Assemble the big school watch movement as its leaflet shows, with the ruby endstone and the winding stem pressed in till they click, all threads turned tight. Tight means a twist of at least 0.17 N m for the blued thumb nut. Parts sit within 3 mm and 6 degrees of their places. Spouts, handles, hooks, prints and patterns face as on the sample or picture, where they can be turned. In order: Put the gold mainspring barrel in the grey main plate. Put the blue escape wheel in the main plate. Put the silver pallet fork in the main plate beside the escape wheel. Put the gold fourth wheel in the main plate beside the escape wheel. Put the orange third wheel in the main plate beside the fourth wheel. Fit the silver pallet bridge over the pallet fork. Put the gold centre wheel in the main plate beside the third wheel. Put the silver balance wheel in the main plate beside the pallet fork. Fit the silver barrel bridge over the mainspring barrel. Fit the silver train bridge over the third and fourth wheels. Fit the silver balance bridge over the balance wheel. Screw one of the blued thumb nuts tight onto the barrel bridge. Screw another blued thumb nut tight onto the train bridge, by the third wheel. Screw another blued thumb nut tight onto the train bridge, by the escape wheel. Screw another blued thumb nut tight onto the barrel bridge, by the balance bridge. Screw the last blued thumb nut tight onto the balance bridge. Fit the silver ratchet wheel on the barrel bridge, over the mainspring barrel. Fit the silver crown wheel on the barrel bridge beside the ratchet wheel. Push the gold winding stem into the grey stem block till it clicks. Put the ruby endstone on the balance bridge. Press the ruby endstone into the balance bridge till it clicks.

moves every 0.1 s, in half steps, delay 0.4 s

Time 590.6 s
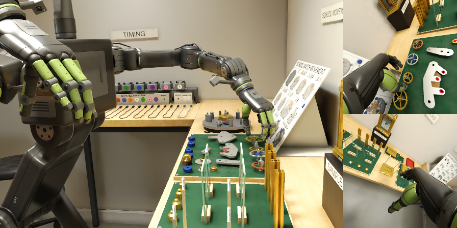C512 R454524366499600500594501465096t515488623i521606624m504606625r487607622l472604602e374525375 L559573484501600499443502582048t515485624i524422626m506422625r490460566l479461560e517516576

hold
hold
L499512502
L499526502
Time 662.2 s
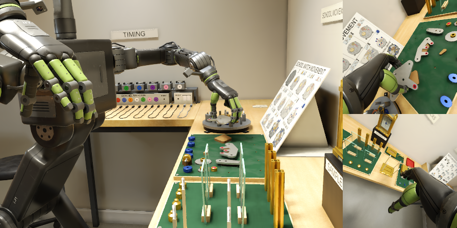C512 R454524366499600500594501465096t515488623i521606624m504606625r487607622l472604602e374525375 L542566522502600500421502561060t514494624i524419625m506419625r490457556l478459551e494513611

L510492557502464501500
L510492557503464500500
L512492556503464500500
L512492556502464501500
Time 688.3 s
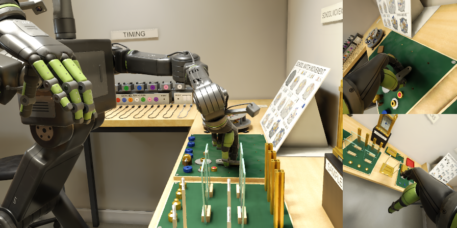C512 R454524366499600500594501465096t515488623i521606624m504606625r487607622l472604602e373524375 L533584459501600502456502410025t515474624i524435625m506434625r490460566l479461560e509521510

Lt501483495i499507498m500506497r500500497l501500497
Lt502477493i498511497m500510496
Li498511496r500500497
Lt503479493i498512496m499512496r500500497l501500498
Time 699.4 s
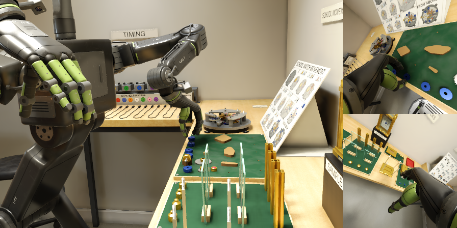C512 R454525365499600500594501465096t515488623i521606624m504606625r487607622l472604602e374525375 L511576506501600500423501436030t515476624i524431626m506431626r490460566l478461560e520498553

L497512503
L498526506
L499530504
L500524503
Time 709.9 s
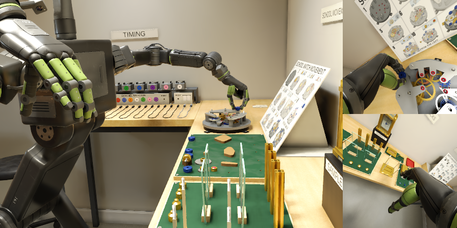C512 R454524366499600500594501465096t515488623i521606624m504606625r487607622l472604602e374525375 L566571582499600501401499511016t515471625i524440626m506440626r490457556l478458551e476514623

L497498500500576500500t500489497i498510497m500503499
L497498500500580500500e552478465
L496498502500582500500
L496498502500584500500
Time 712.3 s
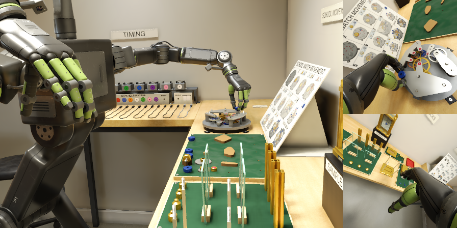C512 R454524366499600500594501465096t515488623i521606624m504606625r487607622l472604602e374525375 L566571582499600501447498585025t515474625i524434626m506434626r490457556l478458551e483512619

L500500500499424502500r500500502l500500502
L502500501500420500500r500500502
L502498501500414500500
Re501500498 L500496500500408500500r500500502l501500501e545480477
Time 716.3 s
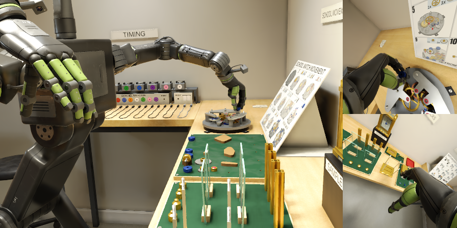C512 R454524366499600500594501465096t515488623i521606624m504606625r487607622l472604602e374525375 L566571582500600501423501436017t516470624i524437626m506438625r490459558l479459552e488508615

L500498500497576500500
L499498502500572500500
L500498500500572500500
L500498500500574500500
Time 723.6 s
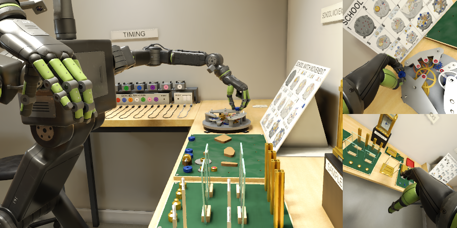C512 R454524366499600500594501465096t515488623i521606624m504606625r487607622l472604602e374525375 L566571582499600501417499556016t515469624i524438626m506437625r490457556l478458550e477514622

L500498500500590500500
L500498500500594500500
L500498500500590500500
L498498499500558500500
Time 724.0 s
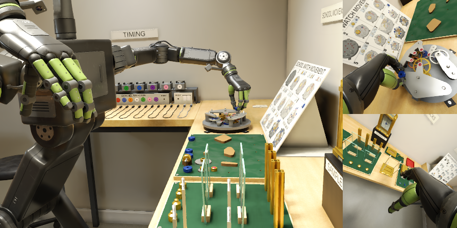C512 R454524366499600500594501465096t515488623i521606624m504606625r487607622l472604602e374525375 L565571582499600501456498590016t516469624i524438626m506437625r490457556l478458550e484511618

L498498499500522500500i498506498
hold
hold
L497498500502490501500t499493498i499504498m500503498
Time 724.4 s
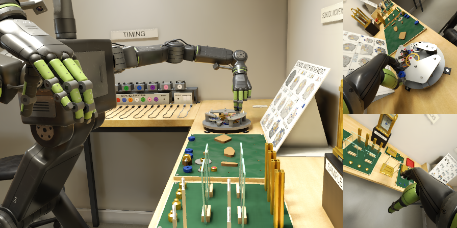C512 R454524366499600500594501465096t515488623i521606624m504606625r487607622l472604602e374525375 L566572582499600500521500598016t516469624i524438626m506438625r490457556l478458550e502511603

L499498502502476501500t500497500i500502500m500501500
L499498502501446498500t500501500i500499500m500499500
L499498502501420498500t501503500i500497500m500497500
L497498500498412499500i500497500
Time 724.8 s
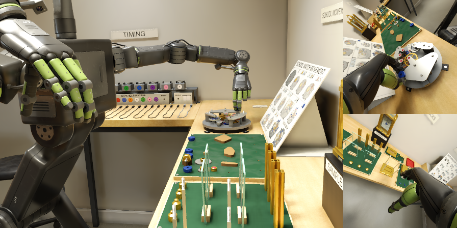C512 R454524366499600500594501465096t515488623i521606624m504606625r487607622l472604602e374525375 L565572582499600500522500598016t516469624i523438625m506438625r490457556l478458550e503511602

L497498500498414499500
L497498500498416499500t500501500r500501501l500501501
L498498499500420500500t499500500r500501502l501503503
L498496499499424502500r500502506l501502505
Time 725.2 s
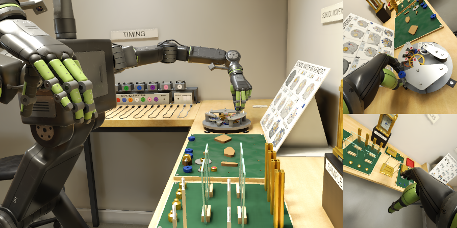C512 R454524366499600500594501465096t515488623i521606624m504606625r487607622l472604602e374525375 L566572582499600502477498597022t516472625i524435626m506435625r490457556l478458550e493510612

L500496500497426500500
L500500500500426500500l500501503
L498500499500424500500r500500502l500500502
L500498500500422500500r500500502
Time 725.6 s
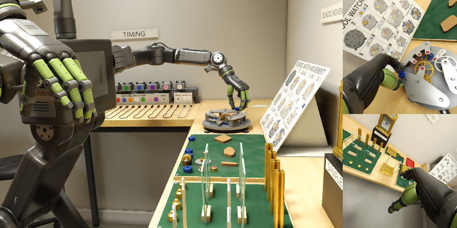C512 R454524366499600500594501465096t515488623i521606624m504606625r487607622l472604602e374525375 L566571582499600501421498561024t516473624i524434626m506434625r490458558l479461553e477513622

L502498501500420500500r500500502l501500502
L502498501500416500500r500500502
Re501500498 L500498500500406500500r500500502l500500502e552476470
L500498500500398500500
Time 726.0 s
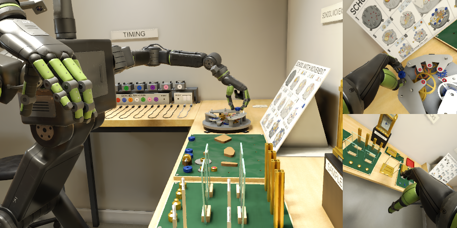C512 R454524366499600500594501465096t515488623i521606624m504606625r487607622l472604602e374525375 L566571582499600501401499517024t515473624i524434626m506434625r490459562l478461557e475514623

L502494501501394498500r500501501l500500501
L499500502502394501500r500501501
L500500500500394503500
L500500500500394503500e572486424
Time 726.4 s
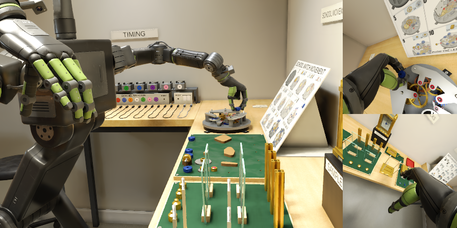C512 R454524366499600500594501465096t515488623i521606624m504606625r487607622l472604602e374525375 L566571582500600500412500452024t515473624i524434626m506434625r490459565l478461559e482512619

L499500502500394503500
L499498502500394500500
L497498500500394500500
L497498500500396500500e540514435
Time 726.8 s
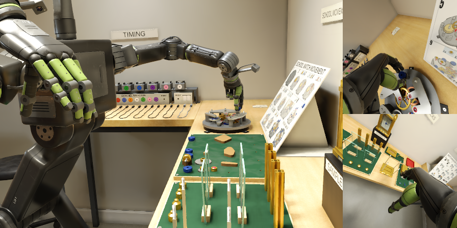C512 R454524366499600500594501465096t515488623i521606624m504606625r487607622l472604602e374525375 L566571582501600501472501404024t515473625i524434626m506434625r490460566l478461559e498507607

L497500500499396502500e537512432
L499498502500402500500e529508436
L500498503501440498500
hold
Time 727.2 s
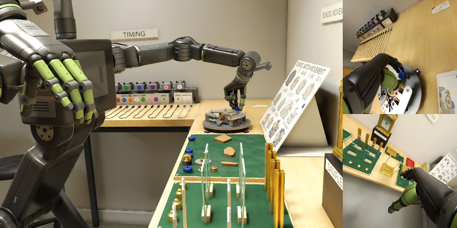C512 R454524366499600500594501465096t515488623i521606624m504606625r487607622l472604602e374525375 L566571582500600501549501413024t515473625i524434626m506434625r490460566l478461559e510508592

L497498503498498499500
hold
Lt500494500i500506500m500505500
L499498502
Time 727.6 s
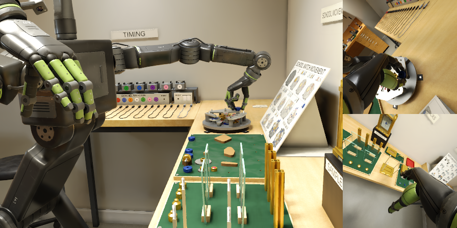C512 R454524366499600500594501465096t515488623i521606624m504606625r487607622l472604602e374525375 L566571582499600502588502452024t515473625i524434626m506434625r490460566l478461559e516510580

L499498502500502500500t500497500i500507500m500505500
L499498502500508500500t500497499i499503499m500501500
L499498502500520500500t500492498i499504499m500502499r500500499l501500499
L499498502500554500500t501488497i499506498m500504498r500500497l501500497
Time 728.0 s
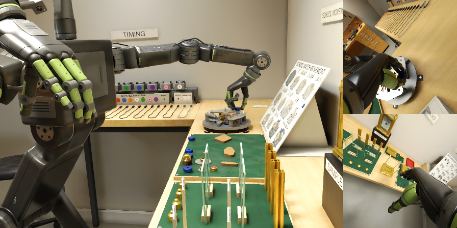C512 R454524366499600500594501465096t515488623i521606624m504606625r487607622l472604602e374525375 L566571582500600501588501452018t515471625i524437626m506437625r490460566l478461559e516510580

L499498502500588500500t501488497i499506498e475468547
L496498502500602500500t501488497i499507498m500506498r500500497l501500497
L496498502500604500500r500500497l501499497
L497498503500604500500
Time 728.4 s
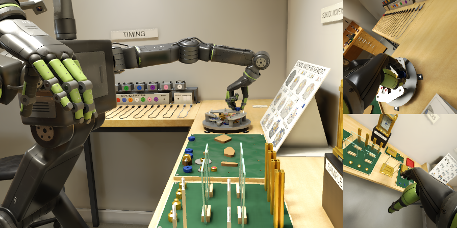C512 R454524366499600500594501465096t515488623i521606624m504606625r487607622l472604602e374525375 L566571582500600501576501435017t515470625i524438626m506437625r490460565l479461558e514508583

L499498502500604500500m500504498r500500497l500500498e451494566
L497500500500604500500r500499497l500500498
L499500502498606499500
L499498502498606499500
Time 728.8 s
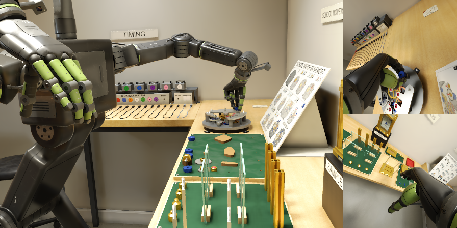C512 R454524366499600500594501465096t515488623i521606624m504606625r487607622l472604602e374525375 L566571582500600501519501402016t516470625i524439626m506438625r490460561l479461555e508504593

L499498502500604500500t499488497r499499498l500499499
L499498502500604500500
L499498502498602499500
L499498502498596499500
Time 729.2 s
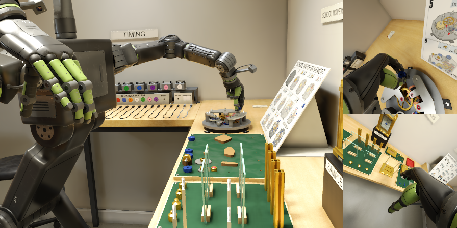C512 R454524366499600500594501465096t515488623i521606624m504606625r487607622l472604602e374525375 L566571582500600501435501424016t516470625i524439626m507438625r490459558l479460553e492506612

L499498502498586499500r500498499l500499499
L499500502498578499500
L499500502500574500500
L499498502500574500500
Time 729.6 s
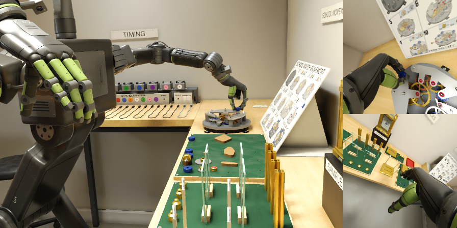C512 R454524366499600500594501465096t515488623i521606624m504606625r487607622l472604602e374525375 L566571582500600501401500489016t515469625i524438626m507437625r490459557l479459552e478513622

L500498503500572500500
L500498503498572499500
L499498502500576500500
L499500502500580500500
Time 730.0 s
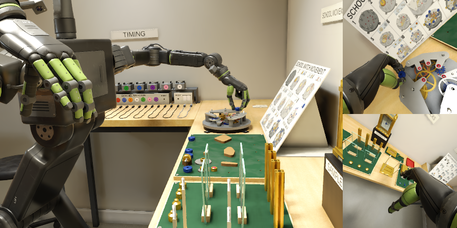C512 R454524366499600500594501465096t515488623i521606624m504606625r487607622l472604602e374525375 L566571582499600501411499545016t515469625i524438626m507437625r490457556l478458551e476514623

L502500501500584500500e565480455
L500498500500590500500
L500496500501594498500t501489496m499506498
L500498500501590498500
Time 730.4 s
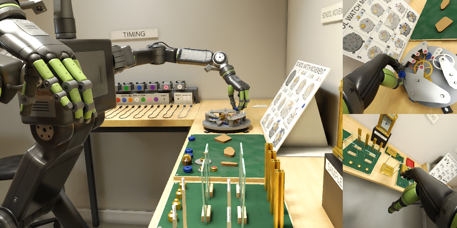C512 R454524366499600500594501465096t515488623i521606624m504606625r487607622l472604602e374525375 L565572582499600501442498582016t515469625i524438626m507437625r490457556l478458551e481512620

L498498499500558500500
L497498500500522500500
hold
hold
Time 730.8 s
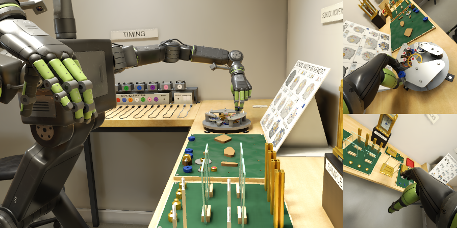C512 R454524366499600500594501465096t515488623i521606624m504606625r487607622l472604602e374525375 L566572582499600501513499599016t516469624i524438626m506438625r490457556l478458551e500510605

L499498502502490501500t500491498i499506498m500503499
L499498502502476501500t500497500i500502500m500501500
L499498502500446500500t500501500i500499500m500499500
L499498502500420500500t500503500i500496500m500497500
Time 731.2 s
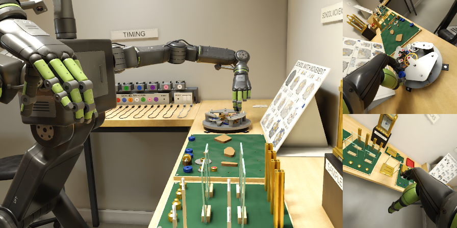C512 R454524366499600500594501465096t515488623i521606624m504606625r487607622l472604602e374525375 L565572582499600500523500597016t516469624i524438626m506438625r490457556l478458551e502511602

L499498502500412500500t501503500m500497500
L499498502498414499500
L497498500498416499500t501500500
L498496499498420499500t500500499i499498500r500502502l500502502
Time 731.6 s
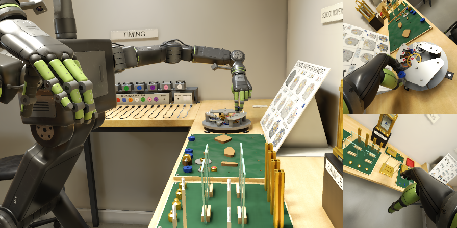C512 R454524366499600500594501465096t515488623i521606624m504606625r487607622l472604602e374525375 L566572582498600501494499600019t515471625i525437626m506437626r490457556l478458551e497510608

L500496497500422500500t499500500i499498500
L498498499500426500500r500502503l500501503
L498498499500428500500i500500499r500502503l501500503
L500498500500426500500i500501499r500500505l501501503
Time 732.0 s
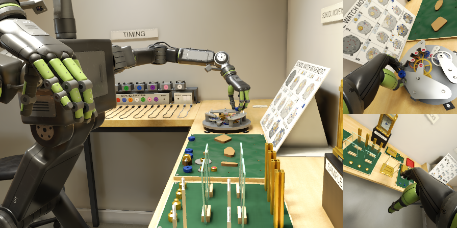C512 R454524366499600500594501465096t515488623i521606624m504606625r487607622l472604602e374525375 L566572582499600501436498577024t516473625i525434626m506434626r490457556l478458551e482512619

L500498500500424500500r500500504l501502503
L500500500500420500500m501499500l501501503
L502498501500418500500r500500502
Re501500498 L502498501500408500500r500500502e548480472
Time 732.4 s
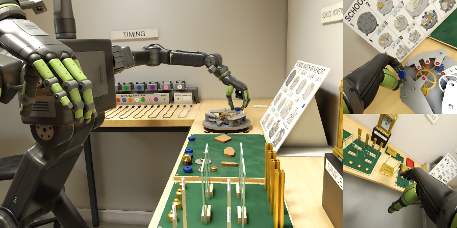C512 R454524366499600500594501465096t515488623i521606624m504606625r487607622l472604602e374525375 L566571582499600501403499525024t515473625i524433625m506434626r490460561l478460555e475514623

L500500500500400500500r500500502l500500501
L502496501501394498500r500500502l500500501
L499500502502394501500
L499498502500394503500l500499501e574474431
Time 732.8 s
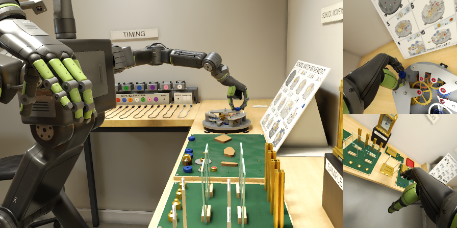C512 R454524366499600500594501465096t515488623i521606624m504606625r487607622l472604602e374525375 L566571582500600500404500472025t515473625i524433625m507434626r490460564l479462558e479513621

L499498502499394502500
L500498500500394500500
L497500500500394503500
L497498500499394502500
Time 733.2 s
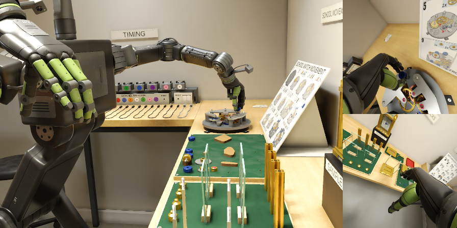C512 R454524366499600500594501465096t515488623i521606624m504606625r487607622l472604602e374525375 L566571582501600501451501413025t515473625i524433625m507433626r490460566l479462559e493508611

L499498502500396500500e540512435
L499500502500396500500e537508432
L499500502500400500500e530508434
L499498502500434500500
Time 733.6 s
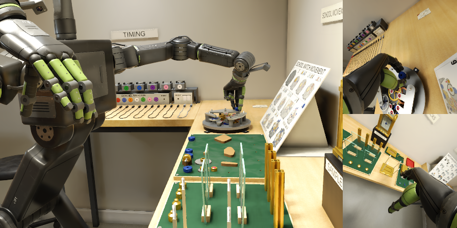C512 R454524366499600500594501465096t515488623i521606624m504606625r487607622l472604602e374525375 L566571582500600501538501408025t515473625i524433625m507433626r490460566l479461560e509508593

hold
hold
L497498503498500499500
hold
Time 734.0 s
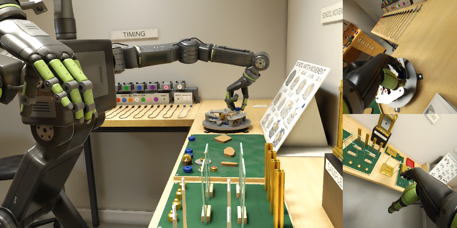C512 R454524366499600500594501465096t515488623i521606624m504606625r487607622l472604602e374525375 L566572582499600502586501449025t515473625i524433625m507433626r490460566l479461560e515509582

L499498502500500500500t500494500i500504500m500505500
Lm500506500
L499498502500502500500t500494500i500505500m500506500
L499498502500508500500t500500499i500505500m500501499
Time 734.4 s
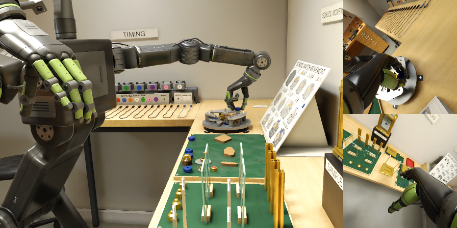C512 R454524366499600500594501465096t515488623i521606624m504606625r487607622l472604602e374525375 L566572582499600501588501453025t515473625i524433625m507433626r490460566l479461560e516510580

L499498502500518500500t500496499i500501500m499503499
L499500502500550500500t500492498i499501499m499505498r500500499l500500499
L499498502500584500500t500487497i499503499m500506498r500500497l501500497e476470545
L496498502498602499500i499504499
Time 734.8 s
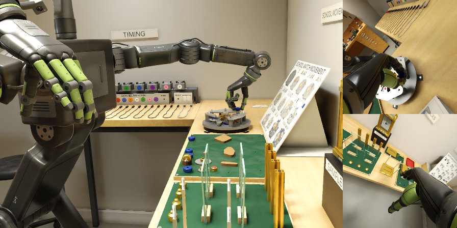C512 R454524366499600500594501465096t515488623i521606624m504606625r487607622l472604602e374525375 L566571582499600501587501450018t515471625i524437626m507437626r490460566l479461560e516510580

L496498502498606499500t500488497i499505499m500506498r500500497l501499497
L497498503501606498500r500500497l501500498
L499498502501604498500r500500497l500500498e453492565
L499500502500604500500r500500497l500500498
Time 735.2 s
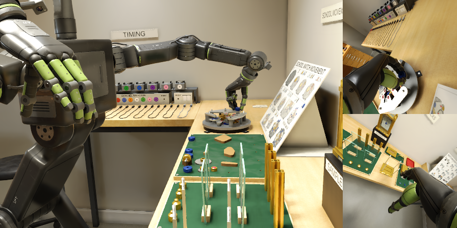C512 R454525366499600500594501465096t515488623i521606624m504606625r487607622l472604602e374525375 L566571582500600501557501418017t516469625i524437625m506437626r490460564l479461558e513507586

L499500502500604500500
L497498503500606500500t499489497i500504499r500499497l500499498
L497498503500606500500t499488497l500499498
L499500502498604499500
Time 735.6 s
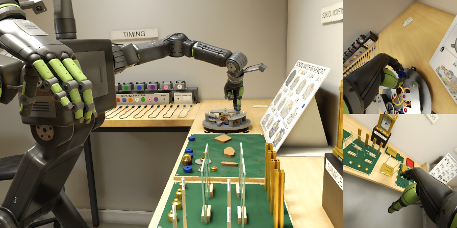C512 R454524366499600500594501465096t515488623i521606624m504606625r487607622l472604602e374525375 L566571582501600501481501402017t516469625i523438626m506438626r490460561l479460555e503503600

L499500502498602499500t498488496r500499498l500499498
L499498502498596499500i499504498
L500498503498586499500
L500500503500580500500t499489497i499505498m500507497r499498499
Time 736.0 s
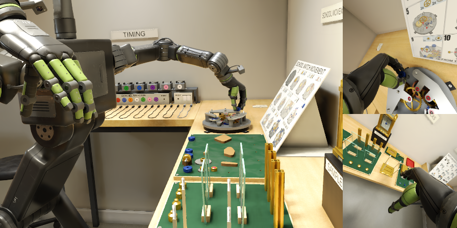C512 R454524366499600500594501465096t515488623i521606624m504606625r487607622l472604602e374525375 L566571582500600501412500453016t516469625i524438626m506438626r490459558l479459552e484510618

L500500503500576500500
L500498503498572499500
L500498503498572499500
L502498501500572500500
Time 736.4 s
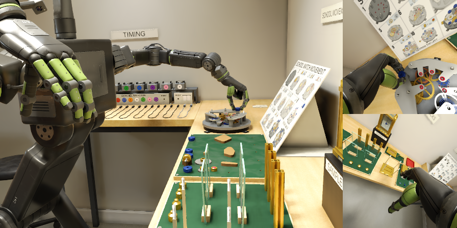C512 R454524366499600500594501465096t515488623i521606624m504606625r487607622l472604602e374525375 L566572582499600502402499518016t515469624i524437625m506437626r490458556l478458551e476514623

L502498501500574500500
L502498501500580500500
L500498500500584500500e564480456
L500498500500588500500
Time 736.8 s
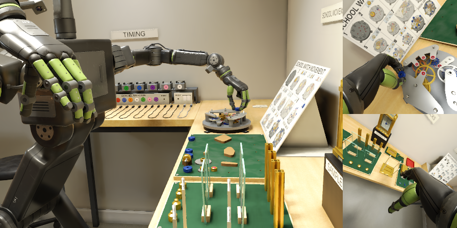C512 R454524366499600500594501465096t515488623i521606624m504606625r487607622l472604602e374525375 L566572582499600501425499566016t515469625i524438625m506438626r490457556l478458551e478513622

L502496501500594500500
L500498500500594500500
L498498499500562500500
hold
